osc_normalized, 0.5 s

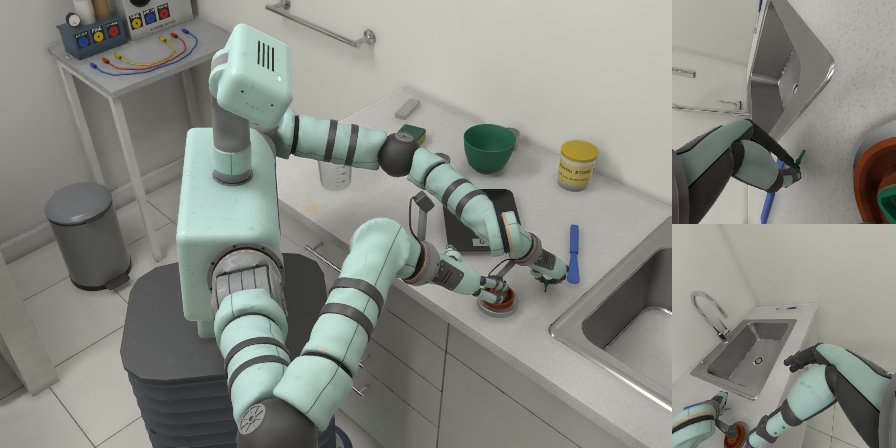R 395 -243 296, 49 68 -54, 65 -70 -29, 81, tips 13 -10 103, 18 89 104, 3 90 105. L 629 -20 26, 21 44 -87, -90 43 0, 1, tips 13 -29 104, 13 -48 106, 5 -37 58. Base. Camera 127 -990 1031, 6 77 -64, 99 -11 -4

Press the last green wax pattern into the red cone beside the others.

[0.000, 0.000, 0.000, 0.000, 0.000, 0.000, -1.00, 0.000, 0.000, 0.000, 0.000, 0.000, 0.000, 0.000, 0.000, 0.000, -0.004, -0.001, -0.055, 0.000, 0.000, 0.000, 1.00, 0.000, 0.000, 0.000, 0.000, 0.000, 0.000, 0.000, 0.000, 0.000, 0.000, 0.000, 0.000]
